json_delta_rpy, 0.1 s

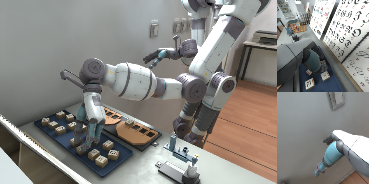R 335 -85 145, 82 -3 -58, -4 -100 0, 119, tips 21 -14 152, 30 130 154, 6 130 155. L 723 472 44, 39 22 -89, 49 -87 0, 15, tips 22 -33 153, 23 -83 154, 9 -54 93. Base. Camera 684 1030 474, -23 -88 -41, -97 23 4

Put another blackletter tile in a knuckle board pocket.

{"left": {"position": {"x": -0.1, "y": 0.1, "z": -4.2}, "rotation": {"roll": 0.3, "pitch": -0.1, "yaw": 0.0}}}
